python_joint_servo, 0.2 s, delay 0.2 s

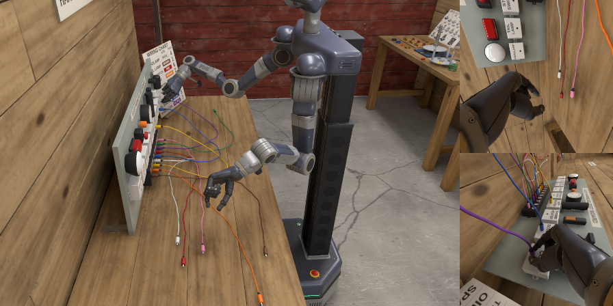R joints 20 54 29 50 34 -94 -142, 657 -364 978, 73 2 -68, -1 100 1, 4, tips 16 33 124, 16 59 126, 7 45 63, -10 43 56, -22 42 51. L joints 72 5 -25 114 27 -64 -88, 421 488 971, 33 69 -64, -90 43 0, 12, tips 15 -27 125, 15 -66 125, 6 -44 75, -10 -40 66, -21 -40 59. Torso joints 635. Base. Camera 424 1415 1733, -5 -85 -52, -100 6 0
right.servo_j([0.345, 0.941, 0.502, 0.867, 0.599, -1.633, -2.477])
right.gripper.move(0.004)
right.move_thumb(0.016, 0.033, 0.124)
right.move_index(0.016, 0.059, 0.126)
right.move_middle(0.007, 0.045, 0.063)
right.move_ring(-0.010, 0.043, 0.056)
right.move_little(-0.022, 0.042, 0.051)
left.servo_j([1.255, 0.091, -0.436, 1.988, 0.471, -1.123, -1.542])
left.gripper.move(0.012)
left.move_thumb(0.015, -0.027, 0.125)
left.move_index(0.015, -0.066, 0.125)
left.move_middle(0.006, -0.044, 0.075)
left.move_ring(-0.010, -0.040, 0.066)
left.move_little(-0.021, -0.040, 0.059)
torso.move(0.635)
base.move(0.000, 0.000, 0.000)

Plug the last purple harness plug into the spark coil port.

right.servo_j([0.345, 0.941, 0.502, 0.867, 0.600, -1.632, -2.477])
right.gripper.move(0.007)
right.move_thumb(0.016, 0.032, 0.124)
right.move_index(0.016, 0.064, 0.126)
right.move_middle(0.007, 0.043, 0.066)
right.move_ring(-0.010, 0.041, 0.059)
right.move_little(-0.021, 0.040, 0.053)
left.move_index(0.015, -0.066, 0.126)
left.move_middle(0.006, -0.044, 0.074)
left.move_ring(-0.010, -0.040, 0.065)
